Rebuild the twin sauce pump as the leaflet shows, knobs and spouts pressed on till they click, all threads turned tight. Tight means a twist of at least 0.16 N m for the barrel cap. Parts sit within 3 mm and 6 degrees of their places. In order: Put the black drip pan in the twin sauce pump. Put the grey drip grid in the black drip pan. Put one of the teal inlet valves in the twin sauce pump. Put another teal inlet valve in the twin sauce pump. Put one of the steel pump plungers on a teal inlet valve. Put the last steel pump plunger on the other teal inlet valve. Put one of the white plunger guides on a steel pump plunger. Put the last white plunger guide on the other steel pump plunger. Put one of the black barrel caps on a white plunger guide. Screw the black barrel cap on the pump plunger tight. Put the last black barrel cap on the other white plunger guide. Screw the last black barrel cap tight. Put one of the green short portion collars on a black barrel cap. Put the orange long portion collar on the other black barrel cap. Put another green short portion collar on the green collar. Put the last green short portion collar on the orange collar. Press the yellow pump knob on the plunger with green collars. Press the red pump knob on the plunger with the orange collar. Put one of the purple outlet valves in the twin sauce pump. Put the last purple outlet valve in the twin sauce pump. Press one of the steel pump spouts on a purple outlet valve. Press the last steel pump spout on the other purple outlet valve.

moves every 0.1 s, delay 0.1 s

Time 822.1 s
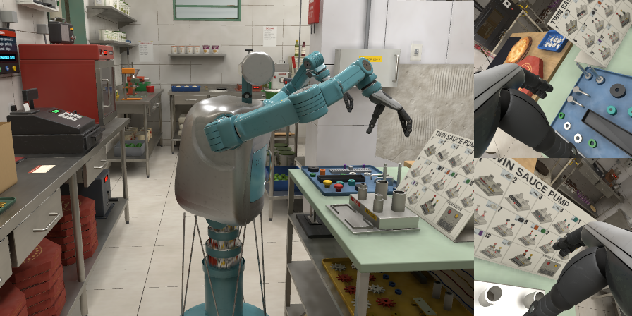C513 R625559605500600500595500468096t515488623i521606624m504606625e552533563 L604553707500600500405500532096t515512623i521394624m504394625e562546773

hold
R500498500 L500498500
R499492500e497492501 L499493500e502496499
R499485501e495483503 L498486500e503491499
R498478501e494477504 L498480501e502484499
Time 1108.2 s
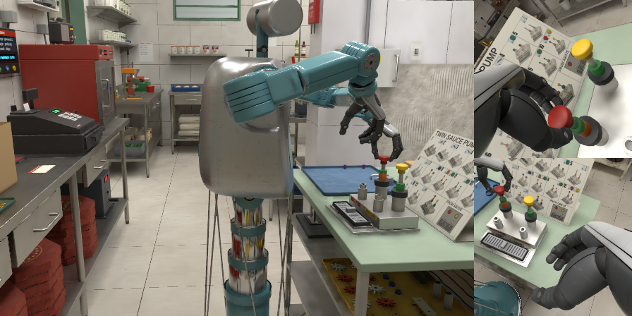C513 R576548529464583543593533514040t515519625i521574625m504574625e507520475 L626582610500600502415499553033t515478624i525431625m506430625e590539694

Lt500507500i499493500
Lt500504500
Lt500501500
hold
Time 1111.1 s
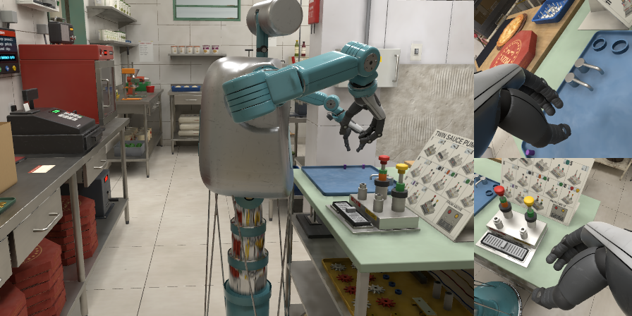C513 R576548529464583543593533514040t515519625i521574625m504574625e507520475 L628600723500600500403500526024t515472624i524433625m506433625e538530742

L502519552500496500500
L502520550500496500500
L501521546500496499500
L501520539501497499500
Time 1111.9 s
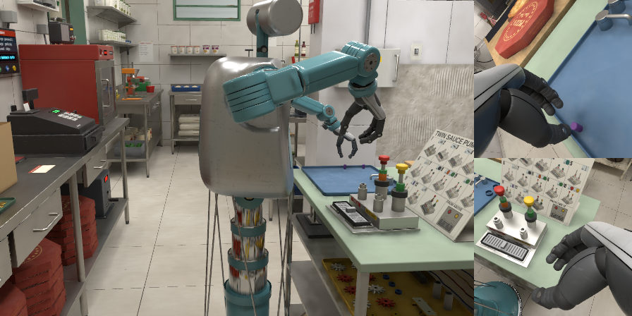C513 R576548529464583543593533514040t515519625i521574625m504574625e507520475 L629614752500600500402500518024t515472624i524433625m506433625e543538740

hold
hold
L500508499
L500516499e506505497
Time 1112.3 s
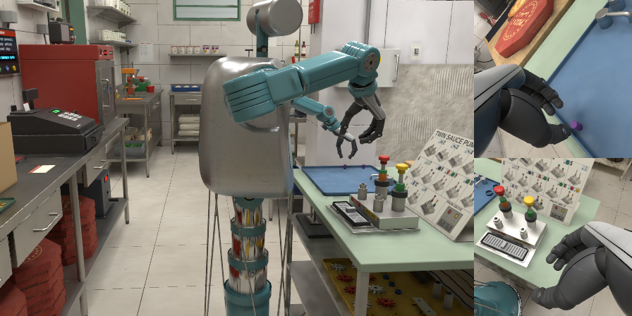C513 R576548529464583543593533514040t515519625i521574625m504574625e507520475 L629615752500600500402500518024t515472624i524433625m506433625e544538739

L500521499
L501520500
L500517499500499500500
L500510500
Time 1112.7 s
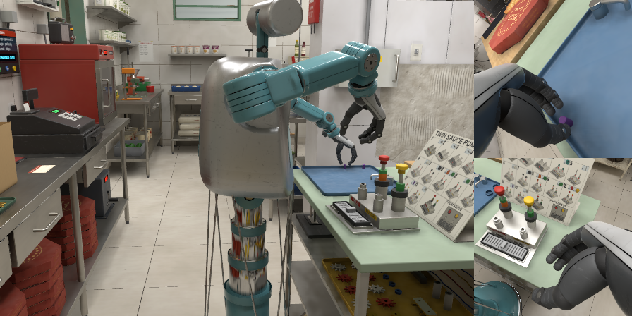C513 R576548529464583543593533514040t515519625i521574625m504574625e507520475 L629623752500600500402500517024t515472624i524433625m506433625e547542737

L500505500
hold
L500500500
Lt500498500i500503500m500503500
Lt500496500i500505500m500505500
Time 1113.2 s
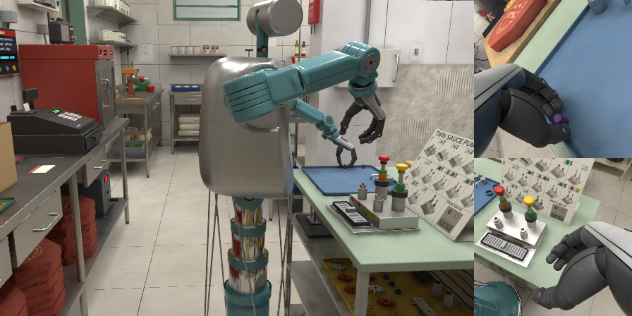C513 R576548529464583543593533514040t515519625i521574625m504574625e507520475 L629625752500600500401500517024t515472624i524433625m506434625e547543737

Lt500496500i500505500m500505500
Lt500496500i500505500m500505500
Lt500496500i500505500m500505500
Lt500496500i500505500m500505500
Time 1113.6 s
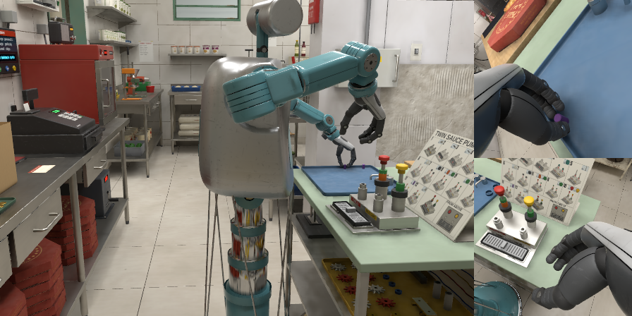C513 R576548529464583543593533514040t515519625i521574625m504574625e507520475 L629625752500600500401500517013t515468624i524440625m506440625e547543737

Lt500496500i500505500m500505500
Lt500496500i500506500m500505500
Lt500501500i500506500m500500499
Lt500497499i499501499m500502499
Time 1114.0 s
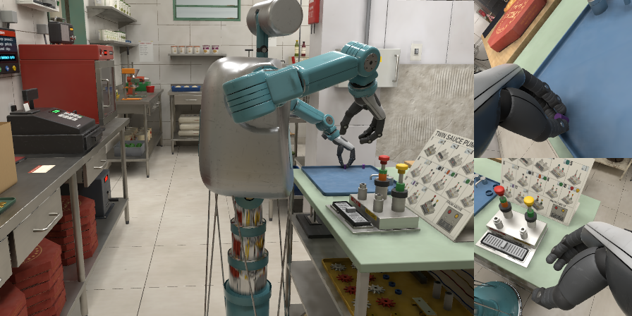C513 R576548529464583543593533514040t515519625i521574625m504574625e507520475 L629625752500600500401500517005t516465625i524445626m506444626e547543737

Lt500493497i499501498m500503498
Lt500494498i499499499m500503499
Li500501500
hold
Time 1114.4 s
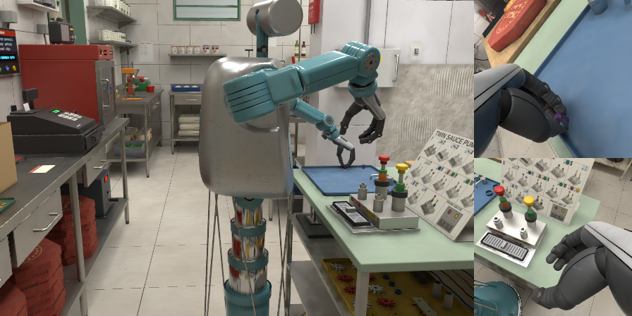C513 R576548529464583543593533514040t515519625i521574625m504574625e507520475 L629625752500600500401500517005t516464624i524444625m507444625e547543737

Li500503499
hold
hold
L500489500
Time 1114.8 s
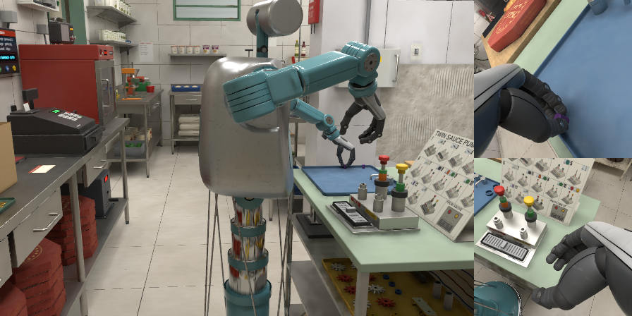C513 R576548529464583543593533514040t515519625i521574625m504574625e507520475 L629625752500600500401500517005t516464624i524445625m507444626e547543737

L500476499
L500461497
L499452495500501500500
L499447491
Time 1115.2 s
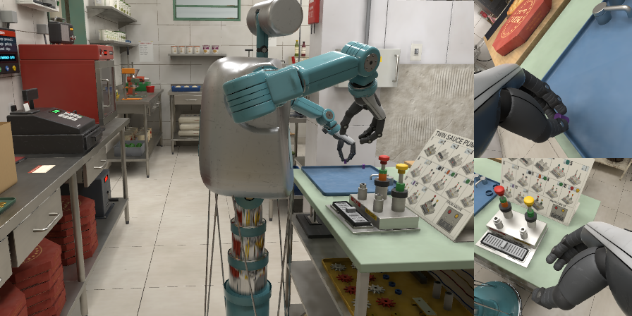C513 R576548529464583543593533514040t515519625i521574625m504574625e507520475 L629612751500600500402500517005t516464624i524445625m507444626e542535741

L498447485500502500500t500495499
L498448479
L498451474499502500500
L497455468499503501500
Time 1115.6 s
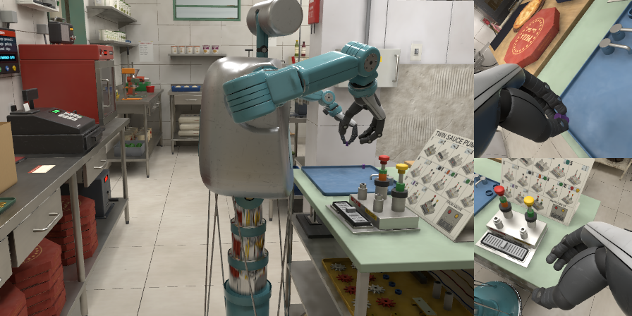C513 R576548529464583543593533514040t515519625i521574625m504574625e507520475 L628588742501600500402501520005t516464624i524445625m507444626e535526744

L497459463500504501500i499502499
L496463459500504500500
L496467455499504500500
L496472452499505500500
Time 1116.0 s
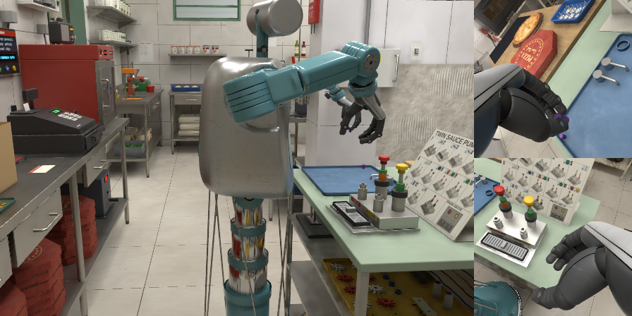C513 R576548529464583543593533514040t515519625i521574625m504574625e507520475 L627573728501600501403500525005t516464624i524445625m507444626e533523744

L496477450500505500500
L495481448500505501500
L495483447499505501500e517498497
L495487446499505500500
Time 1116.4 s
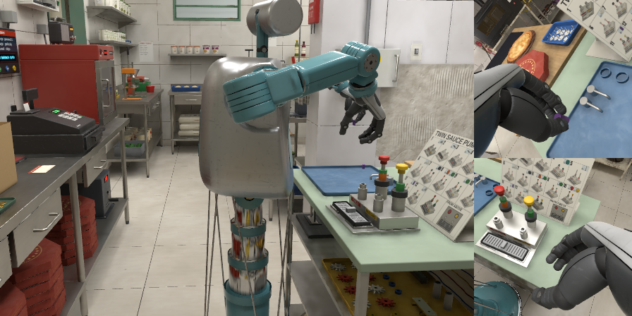C513 R576548529464583543593533514040t515519625i521574625m504574625e507520475 L625563706500600501405500531005t516464624i524445625m507444626e538523743

L495489445500505500500
L495492444500506500500
L495493444499506500500
L495496445499505500500
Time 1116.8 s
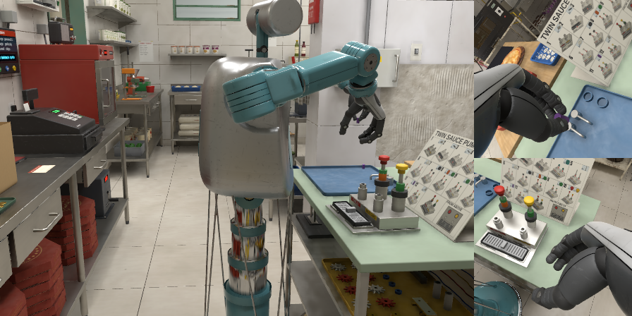C513 R576548529464583543593533514040t515519625i521574625m504574625e507520475 L623559682500600501408500539005t516464624i524445625m507444626e549524739

L495497445499505500500
L494499444500505500500e538500478
L494500444500505500500
L495501444500506500500
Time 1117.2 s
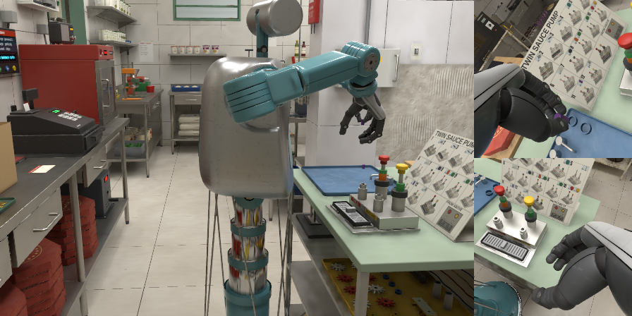C513 R576548529464583543593533514040t515519625i521574625m504574625e507520475 L620558658500600500411500545005t516464624i524445625m507444626e565525730

L495502444499506500500
L495503445499505500500
L495505445500505500500
L495507444500505500500e531500458
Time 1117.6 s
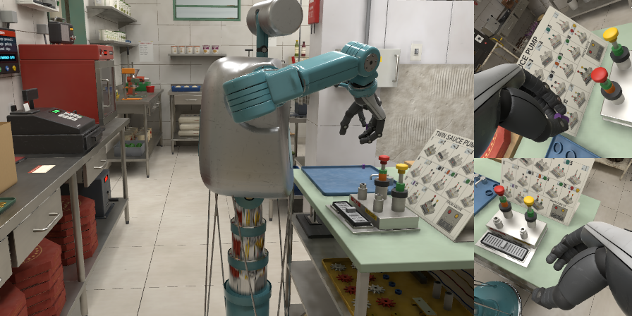C513 R576548529464583543593533514040t515519625i521574625m504574625e507520475 L618559632500600500415500553005t516464624i524445625m507444626e581527715

L494508444500505500500
L494510446499505500500
L495514447499505500500
L495517447500505499500
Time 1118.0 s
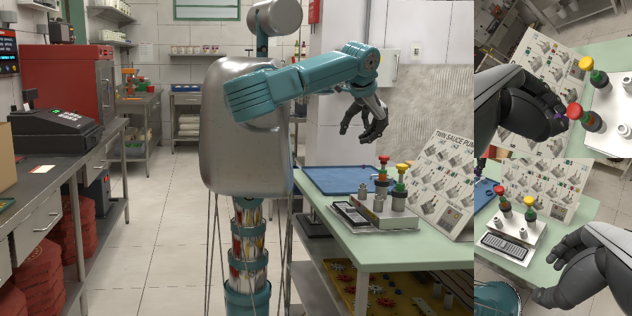C513 R576548529464583543593533514040t515519625i521574625m504574625e507519475 L615564608500600500419500559005t516464624i524445625m507444626e591528695

L495521448500505499500
L495526452499505500500
L496532456499504500500e503515462
L497539463499504499500
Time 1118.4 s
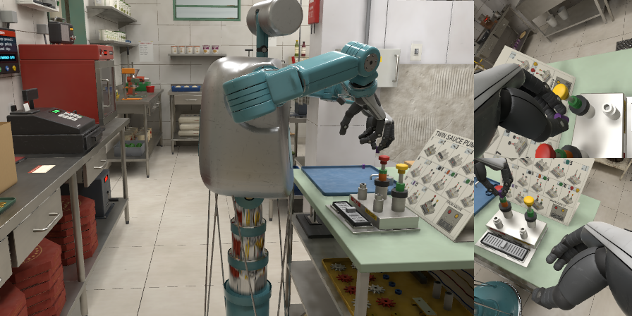C513 R576548529464583543593533514040t515519625i521574625m504574625e507520475 L614573589499600500423499564005t516464624i524445625m507444626e595534676

L497544471
L498544482500502500500
L499539491
L500529497
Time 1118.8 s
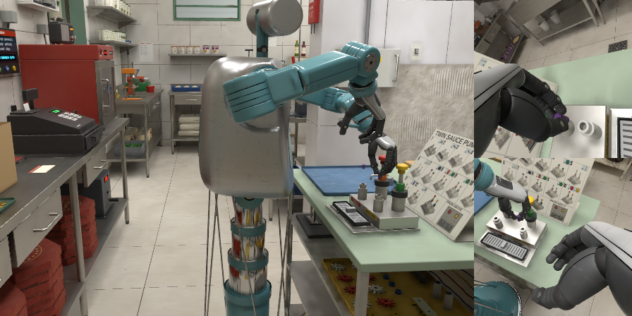C513 R576548529464583543593533514040t515519625i521574625m504574625e507520475 L612591578500600501426499567005t516464624i524445625m507444626e593544668

L500518500499500499500
L500508501
hold
L500500500
